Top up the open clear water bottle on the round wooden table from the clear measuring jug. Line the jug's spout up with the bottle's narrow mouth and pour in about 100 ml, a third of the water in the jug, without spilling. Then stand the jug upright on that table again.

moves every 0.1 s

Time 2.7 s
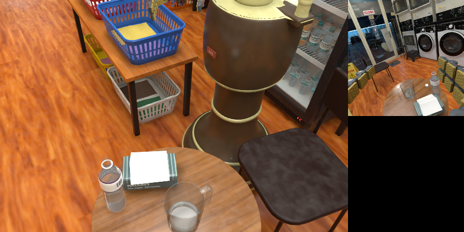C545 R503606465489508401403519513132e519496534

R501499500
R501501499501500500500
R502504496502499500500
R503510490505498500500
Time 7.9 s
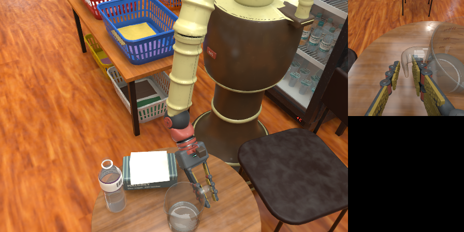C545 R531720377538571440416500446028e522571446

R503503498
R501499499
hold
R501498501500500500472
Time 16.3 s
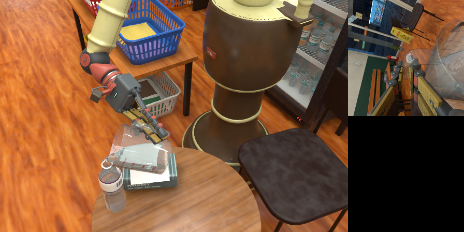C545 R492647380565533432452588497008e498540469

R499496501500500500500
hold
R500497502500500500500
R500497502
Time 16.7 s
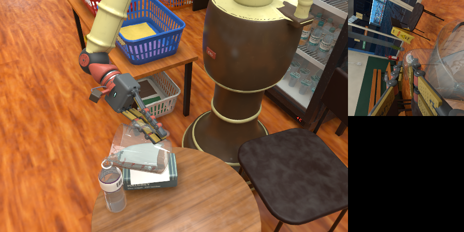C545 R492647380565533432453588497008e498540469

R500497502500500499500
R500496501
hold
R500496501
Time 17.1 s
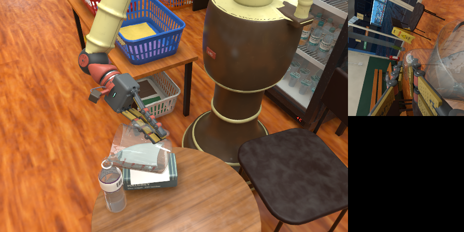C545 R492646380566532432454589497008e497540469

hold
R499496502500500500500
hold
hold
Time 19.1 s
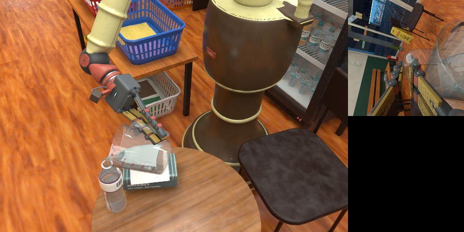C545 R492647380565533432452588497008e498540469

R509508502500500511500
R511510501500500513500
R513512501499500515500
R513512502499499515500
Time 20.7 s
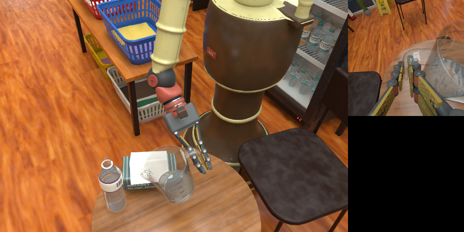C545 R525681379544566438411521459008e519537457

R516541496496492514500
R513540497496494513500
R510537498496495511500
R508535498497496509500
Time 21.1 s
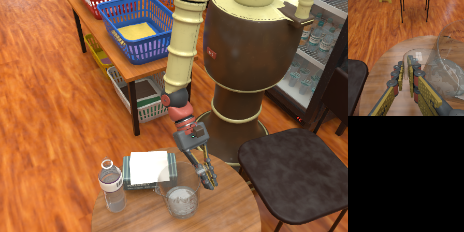C545 R530699377539569439414504449008e523550451

R505532498498497507500
R503529499498498506500
R502525499498499504500
R502522500499499503500
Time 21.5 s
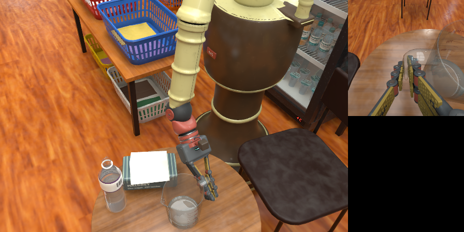C545 R532712376537570439415498447008e524562448

R501519500
R501516501499500502500
R500512501
R500509501
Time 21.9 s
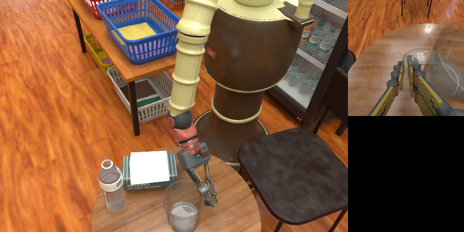C545 R532720376537570439416497446008e524570447

R500505501
R500503502
hold
R500499501
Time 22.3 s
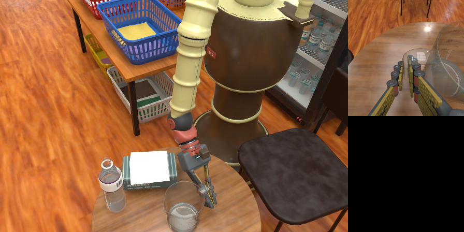C545 R532722376536571439416496446008e524572447

hold
hold
R500497501500500500500
hold
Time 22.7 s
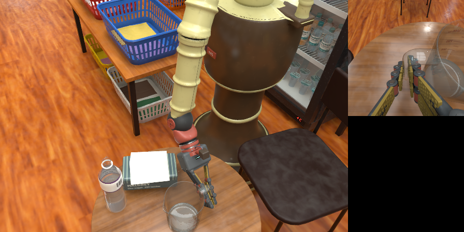C545 R532722376536571439416496446008e524572447

hold
hold
hold
hold
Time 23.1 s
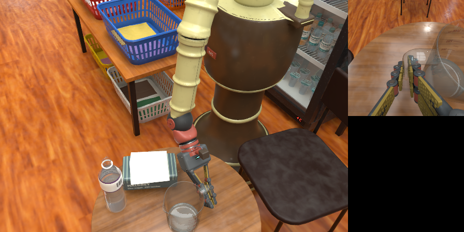C545 R532722376536571439416496446008e524572447

hold
hold
hold
R501498501500500500519
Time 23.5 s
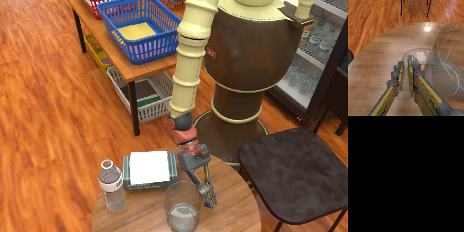C545 R532722376536571439416496446008e524572447

hold
hold
hold
hold
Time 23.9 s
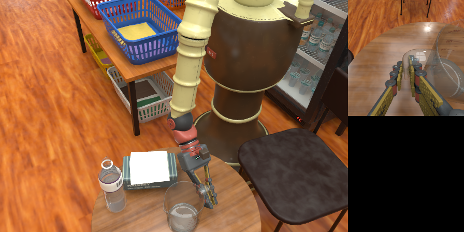C545 R532722376536571439416496446012e524572447

hold
hold
hold
R499497503
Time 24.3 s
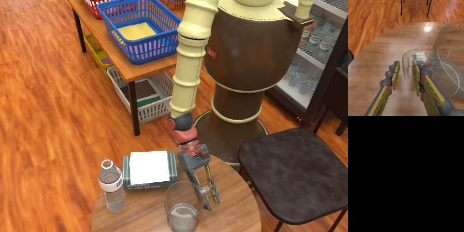C545 R532722376536571439416496446027e524572447

R498495505
R496490509
R494483513
R491476519
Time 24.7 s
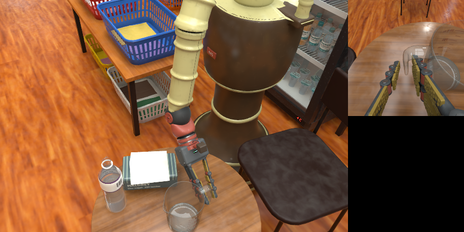C545 R530717380536571439416496446027e523568448

R488470523
R486466526
R486462526
R487463523
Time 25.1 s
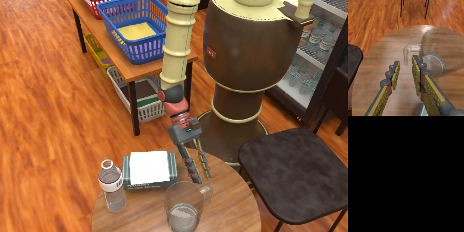C545 R524705389535571438416496447027e518554456

R490468519
R494476513
R497484509
R499490505
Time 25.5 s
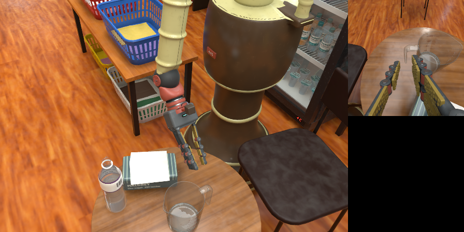C545 R521694395535571439416496446027e516544461

hold
hold
hold
hold
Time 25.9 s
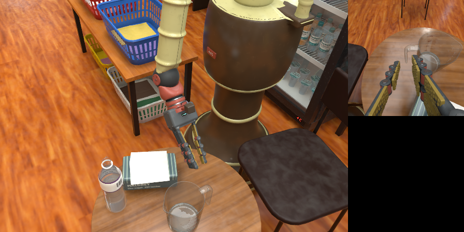C545 R521694395536571439416496446027e516544461

hold
hold
hold
hold
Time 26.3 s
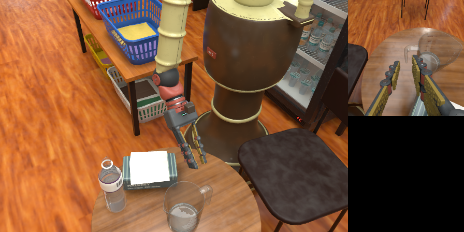C545 R521694395536571439416496446027e516544461

hold
hold
hold
hold
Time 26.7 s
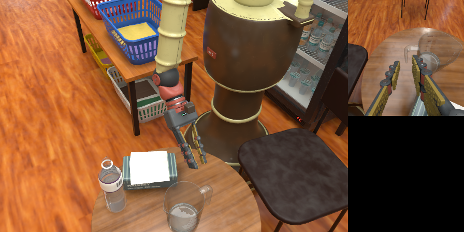C545 R521694395536571439416496446027e516544461

hold
hold
hold
hold
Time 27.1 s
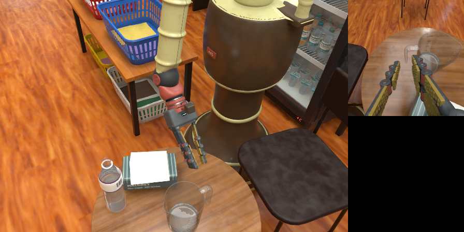C545 R521694395536571439416496446027e516544461

done
